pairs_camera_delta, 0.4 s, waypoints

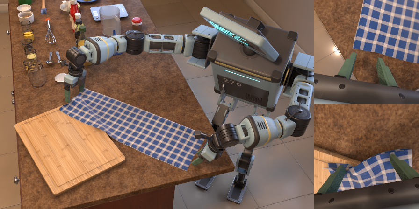R -393 -47 1844, -16 80 57, 43 -47 77, 100. L 164 218 1564, -45 50 74, 44 -60 67, 46. Camera 1273, 3 -73 -68

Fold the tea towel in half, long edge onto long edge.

R: position x=-1 y=+9 z=-67 rotation rx=+15.2 ry=-9.5 rz=+13.6 grip=-44 | L: position x=+0 y=+0 z=+0 rotation rx=+0.0 ry=+0.0 rz=+0.0
